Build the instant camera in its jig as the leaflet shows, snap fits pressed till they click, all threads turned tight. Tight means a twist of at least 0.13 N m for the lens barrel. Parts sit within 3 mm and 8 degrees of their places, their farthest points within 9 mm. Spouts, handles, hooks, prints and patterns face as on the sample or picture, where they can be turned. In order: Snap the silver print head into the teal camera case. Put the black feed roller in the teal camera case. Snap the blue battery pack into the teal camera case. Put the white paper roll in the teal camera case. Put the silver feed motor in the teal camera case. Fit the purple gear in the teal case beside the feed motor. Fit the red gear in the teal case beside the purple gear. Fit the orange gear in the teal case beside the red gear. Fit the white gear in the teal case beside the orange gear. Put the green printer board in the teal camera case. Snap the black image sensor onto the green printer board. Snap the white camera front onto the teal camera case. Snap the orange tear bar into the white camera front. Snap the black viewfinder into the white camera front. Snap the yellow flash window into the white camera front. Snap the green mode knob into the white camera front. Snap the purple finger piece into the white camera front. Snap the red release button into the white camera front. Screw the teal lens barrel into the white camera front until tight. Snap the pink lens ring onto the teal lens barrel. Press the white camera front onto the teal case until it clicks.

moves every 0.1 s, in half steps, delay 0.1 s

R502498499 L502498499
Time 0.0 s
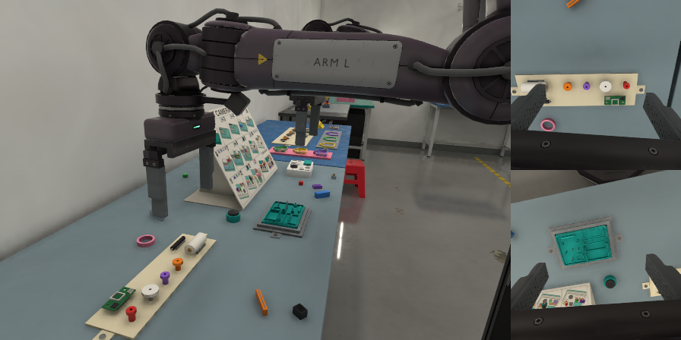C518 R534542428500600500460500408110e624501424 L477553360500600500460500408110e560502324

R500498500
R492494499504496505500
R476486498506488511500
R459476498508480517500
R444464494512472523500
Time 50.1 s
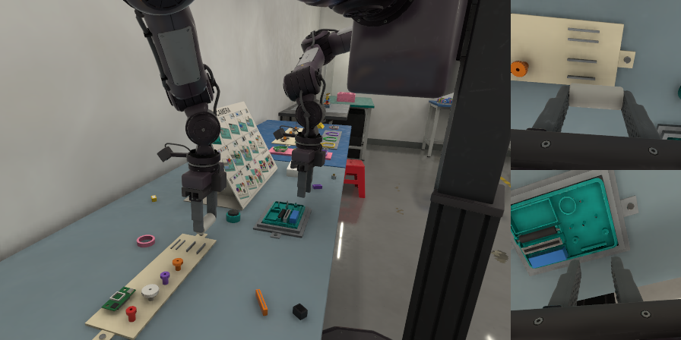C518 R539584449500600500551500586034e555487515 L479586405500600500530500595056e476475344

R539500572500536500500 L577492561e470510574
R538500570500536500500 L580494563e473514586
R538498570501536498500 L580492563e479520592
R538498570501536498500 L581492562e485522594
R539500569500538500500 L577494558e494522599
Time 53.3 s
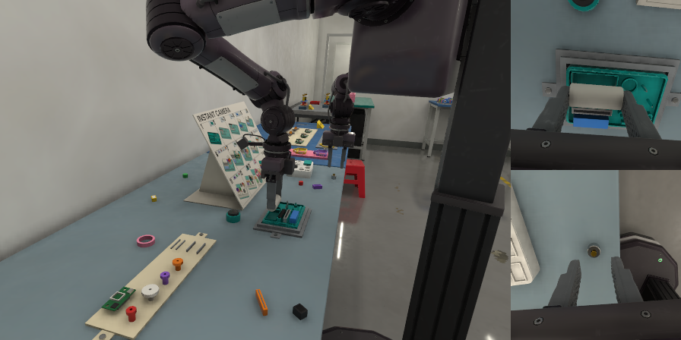C518 R580589528500600500596500471034e638474538 L517587437500600500530500595056e470487389

L495508496
L494512495
L497514495
L501514498
L503510500
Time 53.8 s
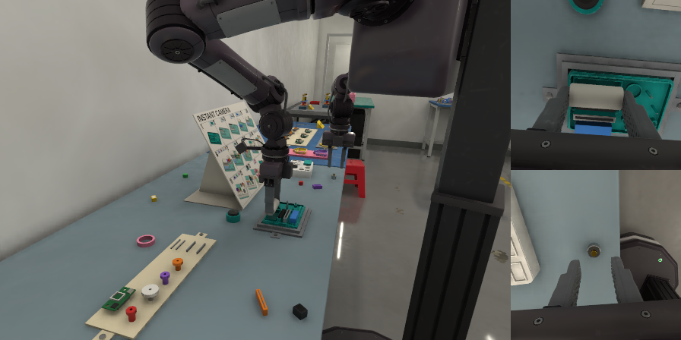C518 R580589528500600500596500471034e638474538 L516590436500600500530500595056e470488388

L504508498
L505506497
L504506495
L501508496
L500508497
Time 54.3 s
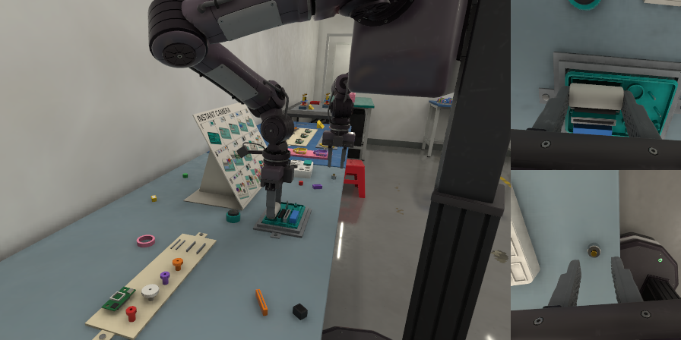C518 R580589528500600500596500470034e638474538 L517593436500600500530500595056e471490388

L498508499
L498508499
hold
hold
R500510500
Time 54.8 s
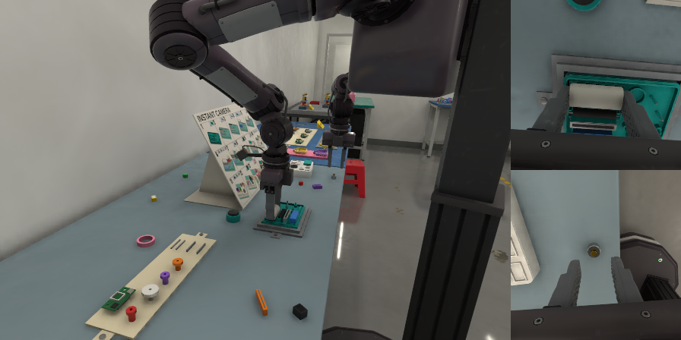C518 R580589528500600500596500470034e638474538 L517594436500600500530500595056e471490388

R497524503
R499534502
R500538500
R500530500
R500518497
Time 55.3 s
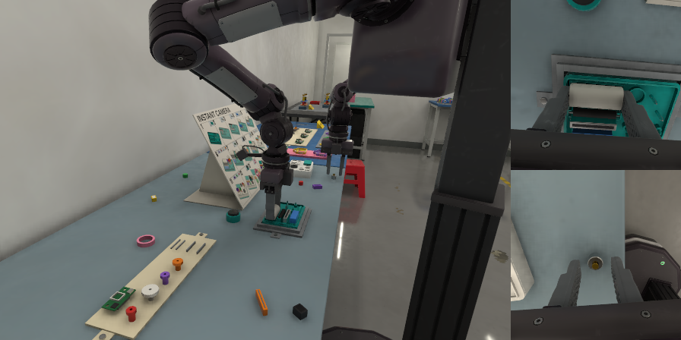C518 R580597528501600500596499471034e634476539 L517594436500600500530500595056e471490388

hold
R500500497
hold
R501498498500500500466 L501500496500500500510
L501500496500500500506
hold
R500498497
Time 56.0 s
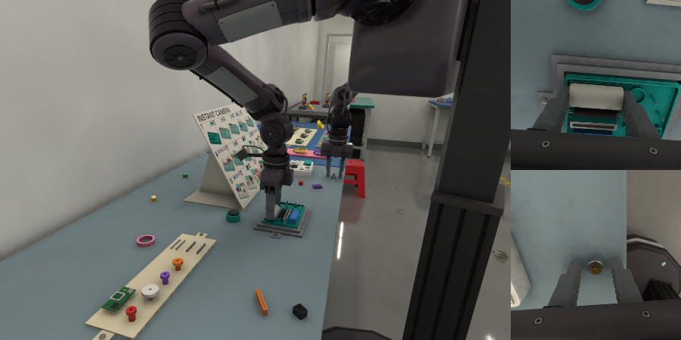C518 R580599529500600500596500470033e633477539 L517594436500600500530500595056e471490388

L501500498
hold
R500492497 L501492498
R500480497 L500480497
R497466495 L497464495
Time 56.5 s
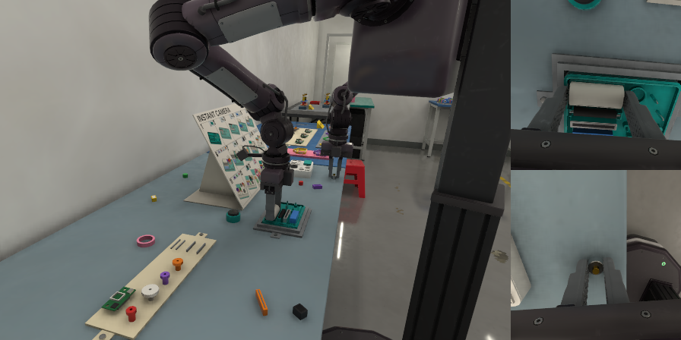C518 R580599528501600500596499471016e633477539 L517594436500600500530500595062e471490388

R495452488 L492452488500502500500
R485450477 L480456473500510500500
R478456467 L466470454500520500500
R469466453500500500500 L456484443500528500470e492464428
R459474443 L453494441500534500500e497466425
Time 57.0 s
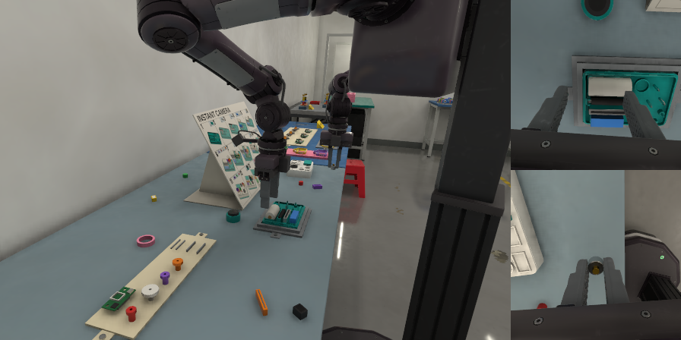C518 R576586523500600500596500470016e634475539 L511583429500600500540500592062e468481375

R452484432 L453498441500538500500
R446492424 L453500438500538500500
R441494418 L452500439500538500500
R441494415 L453500441502538501500
R441496415 L454500439502538501500e533492416
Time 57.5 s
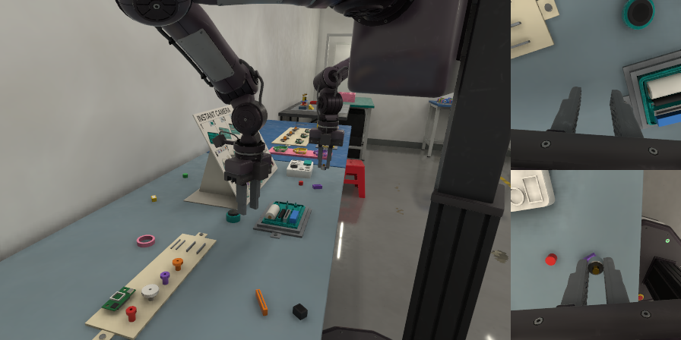C518 R563583505500600500595500470016e616478542 L499583414500600500567500574032e471476357

R441496415e385520485 L454500439500538500500e537496421
R442496416e387520474 L454500439500538500500
R441496418e393520466 L453500441499538502500
R442496416e398520457 L453500441499538502500
R442496416e401516450 L455500442500538500500
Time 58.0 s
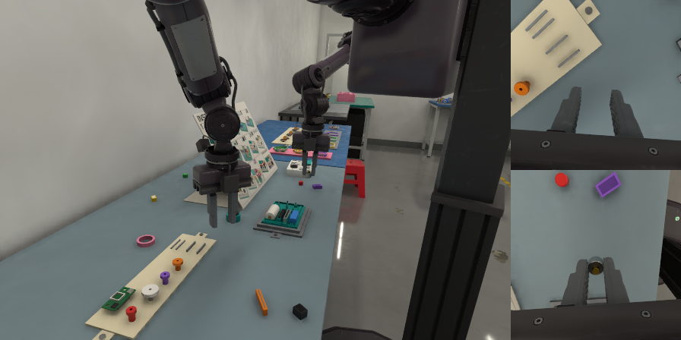C518 R544582480500600500595500470016e580485534 L485583396500600500590500543032e483472332

R441496418e399498440 L453500441500538500500
R443496419e406492435 L455498442500538500500
R444494420e414488429 L455498442500538500500
R446496424e425486430 L453500438499536502500
R454502436e444496439 L455504442499530502500
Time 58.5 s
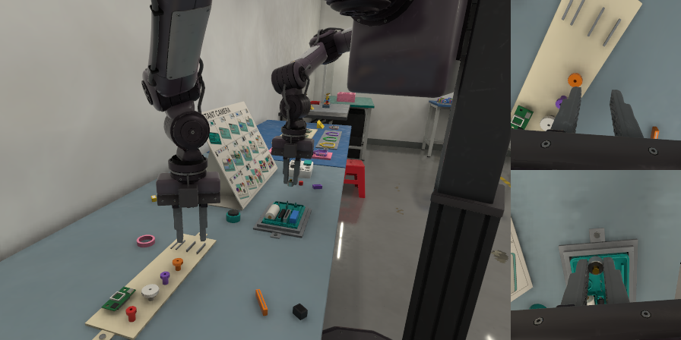C518 R527582457500600500595500470016e555484516 L471584379501600500600499508032e494471321

R467514452 L463514454500520500500
R481520469 L474518468
R493520486 L490520484499502502500
R498512499 L500514497
hold
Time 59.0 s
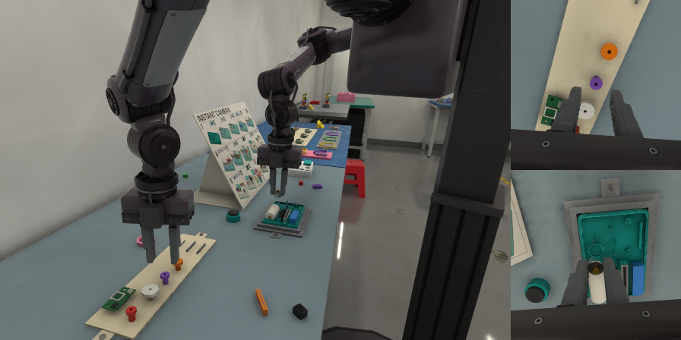C518 R520585447500600500595500470016e550486508 L463588370500600500600500496032e495472320

R504500501 L503498500
hold
hold
hold
hold
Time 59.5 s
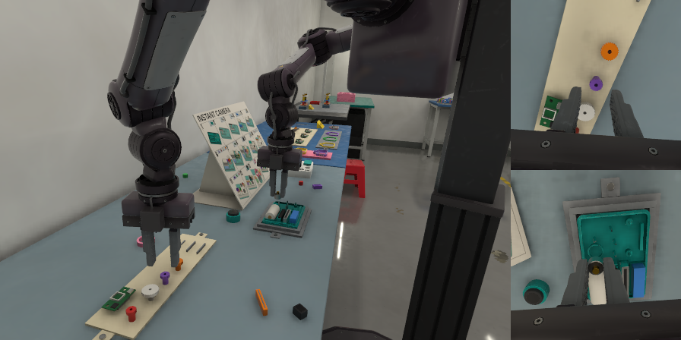C518 R520586447500600500595500470016e550487508 L463589370500600500600500496032e494472321

R502500504 L505498504
R503500505
R503498503 L503498503
hold
hold
R504506501
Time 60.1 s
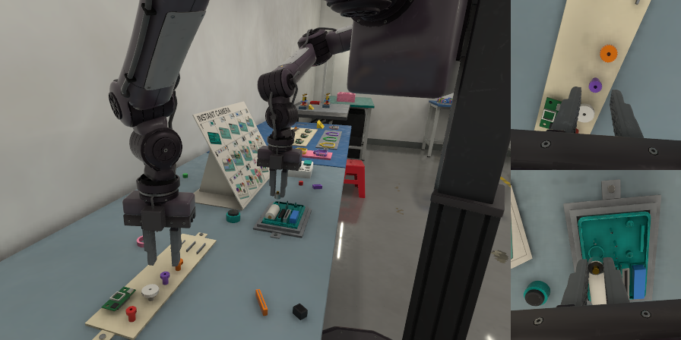C518 R520586448500600500595500470016e550487508 L464589370500600500600500496032e494472321

R504514501
R503518503
R502518501
R503518500
R503518500
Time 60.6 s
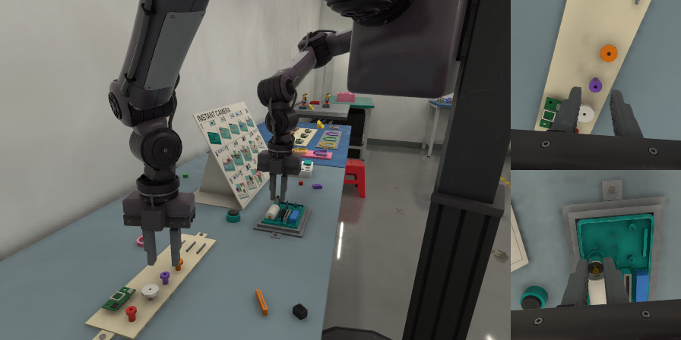C518 R521590448500600500595500470016e550489508 L464589370500600500600500496032e494472321

R501514498
R501510496
R503508497
R501506498
R501506498
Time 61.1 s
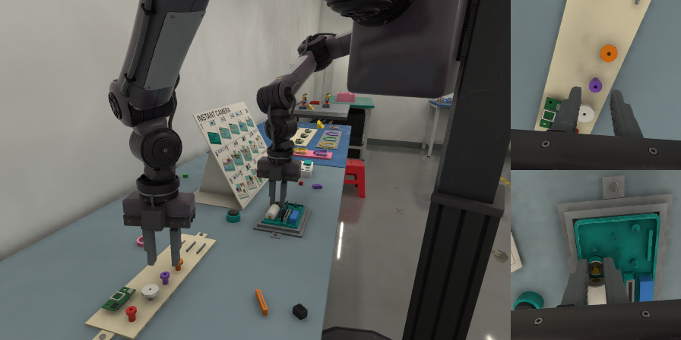C518 R520594448500600500595500470016e550491506 L464589370500600500600500496032e494472321

R503510500
hold
hold
L503508500
L501518498
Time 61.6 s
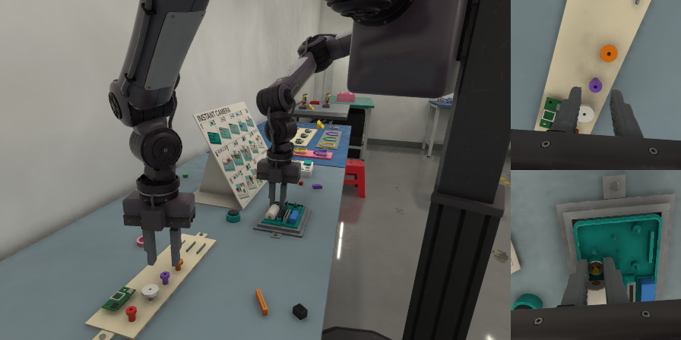C518 R520595448500600500595500470016e550492506 L464589370500600500600500496032e494472321

L500524500
L500526500
R503500500 L502520501
L503512500
R503498500
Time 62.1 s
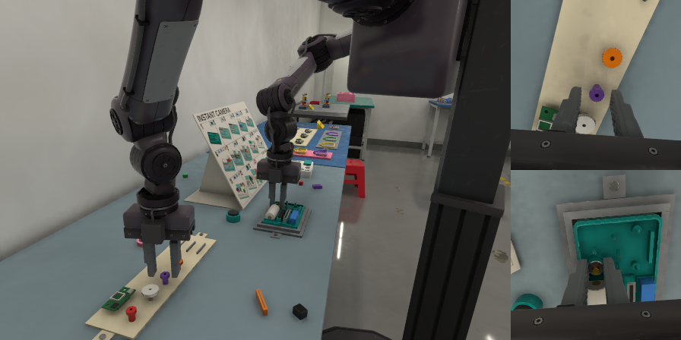C518 R520595448500600500595500470016e550492506 L463595370500600500600500496032e490473325

hold
hold
R503498500500500500510 L503498500500500500468
R503498500500500500507
hold
hold
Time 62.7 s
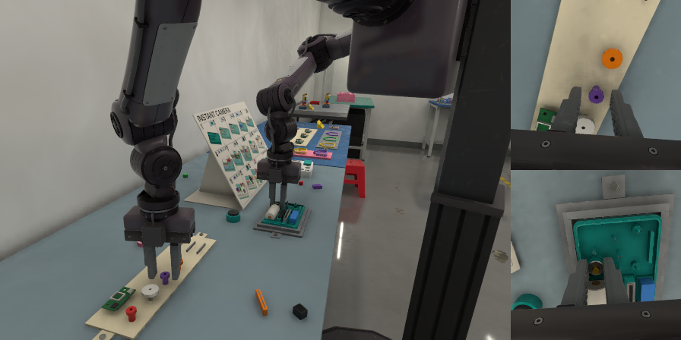C518 R520595447500600500595500470016e550492506 L463596370500600500600500496032e490473325

hold
hold
R502492501 L502490501
R502480501 L502478501
R505464504 L506464505502502501500
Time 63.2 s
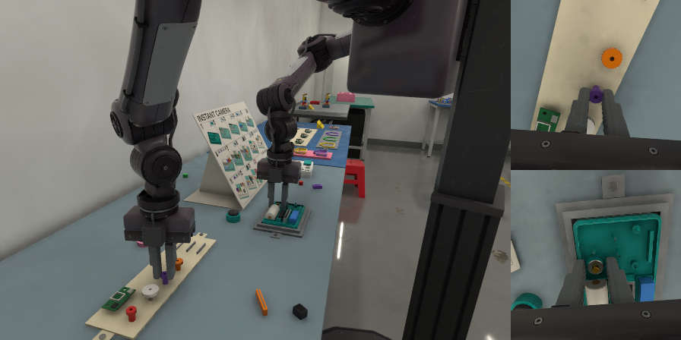C518 R520594447500600500596500470023e550492506 L463595370500600500600500496014e490473324

R509448508e500468516 L514452514
R522446521 L525450526500502500500
R538456539 L533458538500504500500
R554468560500500500507 L546472551498506499500
R565478575 L556482567498506499500
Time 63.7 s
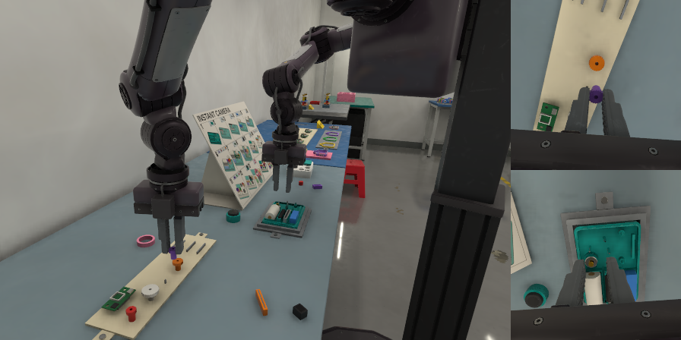C518 R526582454500600500595500470023e556483518 L469583377500600501600500493014e493471322

R570484581 L566490578500508500500
R572484583e579470568 L572494580500510500500e454516550
R573482581e588468563 L573496581500508500500e448522563
R574482580e601470557 L573496581500508500500e442520579
R573484581e611472550 L572494583502510501500
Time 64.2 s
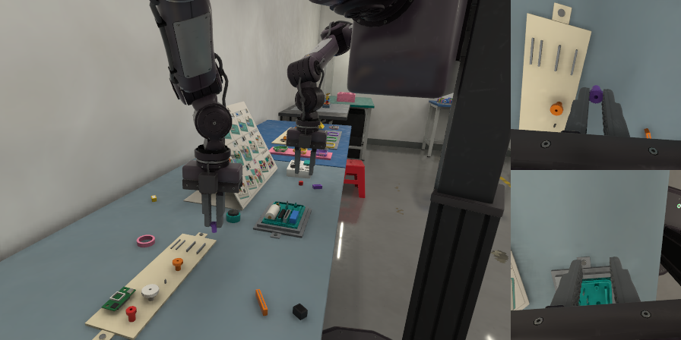C518 R543577474500600500595500470030e575477533 L485582396500600500599500487014e483474332

R572484583e620472540 L572494583500510500500
R572484580 L572494583500508500500
R570484576 L572494583500508500500
R562492567 L573496581500510500500
R548506552 L570496581500510500500
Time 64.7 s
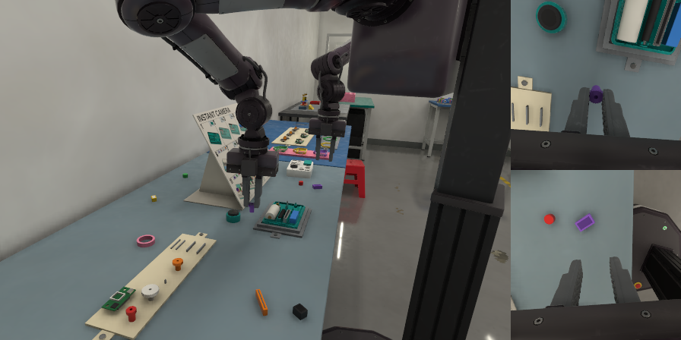C518 R563573496500600500596500471030e609470543 L505580419500600500598500478014e470480362

R532516534 L569496580501508498500
R513518516e524514496 L567496579501508498500e511504628
R505514504e507516498 L559502567e517492618
L543512551e521502585
L530518530500502500500
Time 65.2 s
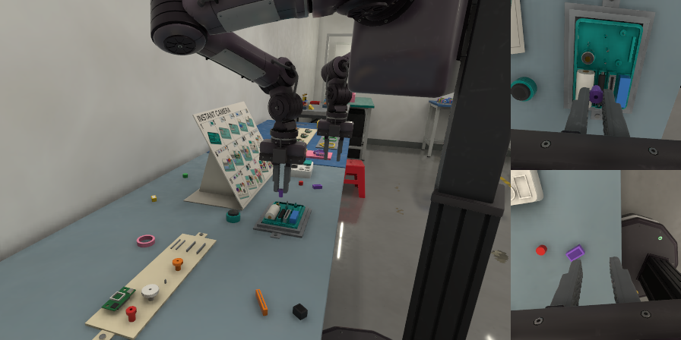C518 R570576505500600500596500470030e624472542 L523580441500600500596500471014e471484396

L514520511
L504514501
L500506497
hold
hold
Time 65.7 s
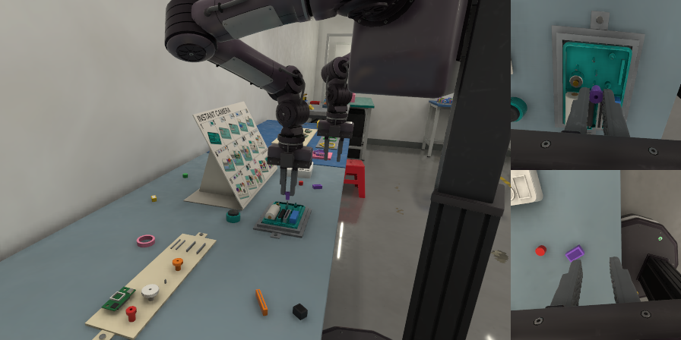C518 R570576505500600500596500470030e624472542 L527584446500600500595500470014e474487403

hold
hold
hold
R499498494 L498500496
R498498493
hold
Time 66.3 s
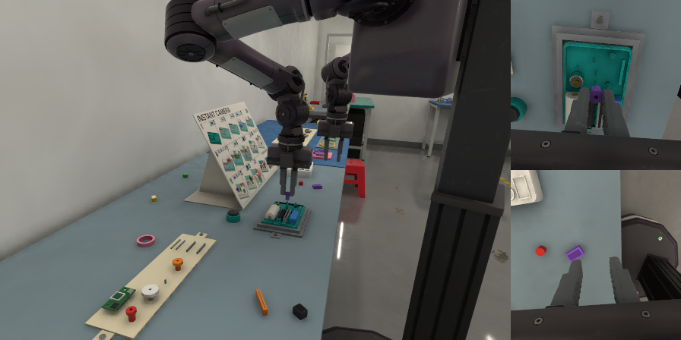C518 R570576505500600500596500470030e624472542 L527584446500600500595500470014e474487403

L501498496
hold
L500500497
L500504497
L498506496
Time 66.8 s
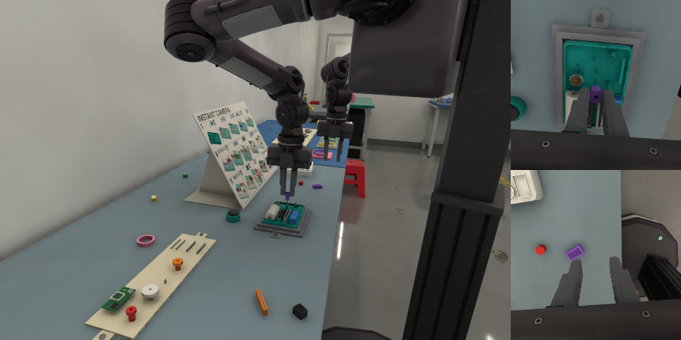C518 R570576504500600500596500470030e623472542 L526584445500600500595500470014e474487403

L500510497
L500512497
L501510496
L499508494
L499508494
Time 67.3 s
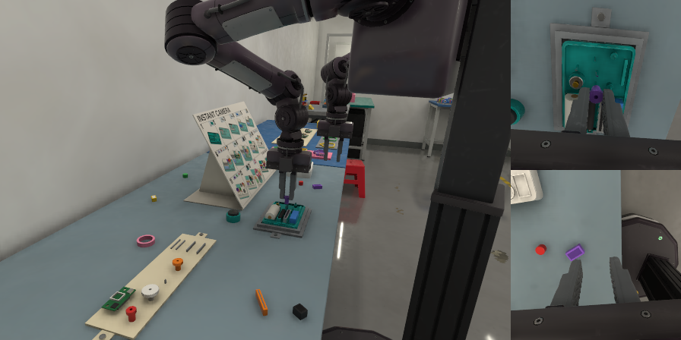C518 R570576504500600500596500470030e623472542 L526587445500600500595500470014e474489402

L499506494
L498508496
L500512497
L500514497
L501514498
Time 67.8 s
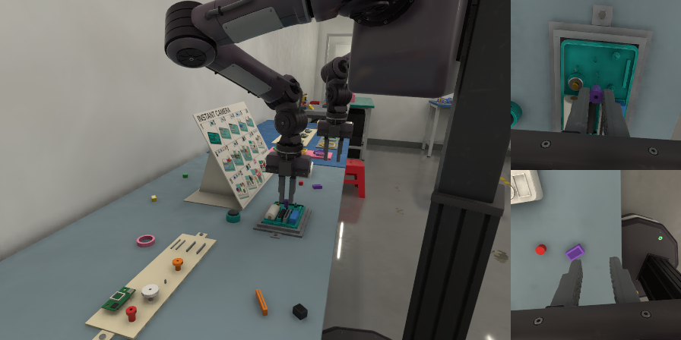C518 R570576504500600500596500470030e623472542 L526590444500600500595500470014e474490402

L501512498
L501512498
hold
L500502497
L500500497
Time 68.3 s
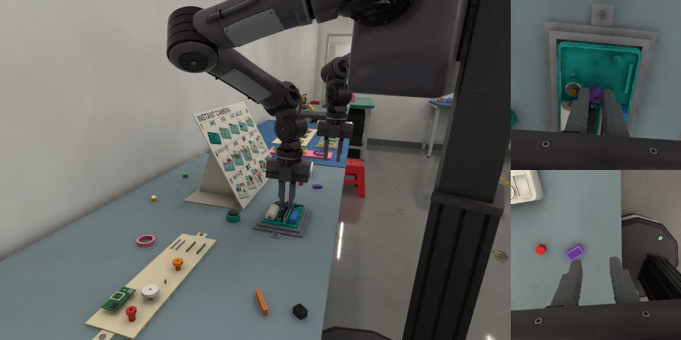C518 R570576504500600500596500470030e623472542 L526593445500600500595500470014e475492402

hold
L500500497500500503510
L500500497500500503507
L500500497500500500500
hold
hold
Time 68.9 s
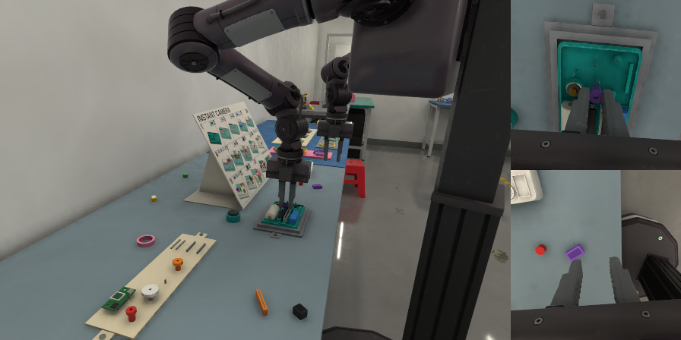C518 R570576504500600500596500470030e623472542 L526593445499600500595501470024e475492402

hold
L501498498
L501488498
L500476497
L495464491
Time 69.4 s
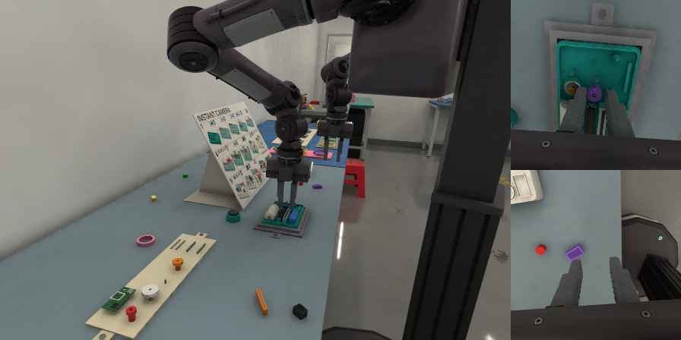C518 R570576504500600500596500470030e623472542 L526591444499600500595501470021e474490402

L488456480500498500510
L475464461500496500500
L462478443500494500500
L449490427500492500500
L444498417500488500500
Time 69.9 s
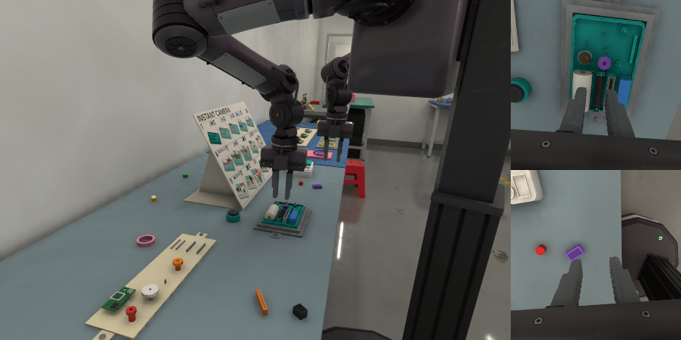C518 R570576504500600500596500470030e623472542 L519583435499600500596501473028e469484386

L441502415500486500500
L441500415500486500500
L441500415500484500500e519470376
L441500415500484500500e531468381
L439500416500486500500
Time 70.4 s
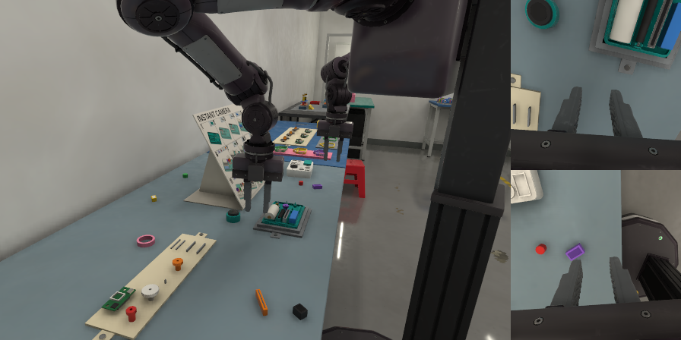C518 R570576504500600500596500470030e623472542 L504583414499600500599501486031e471478358

L441500415500486500500
L441500415500484500500
L441500415500484500500
L438500415500486500500
L439500416500486500500
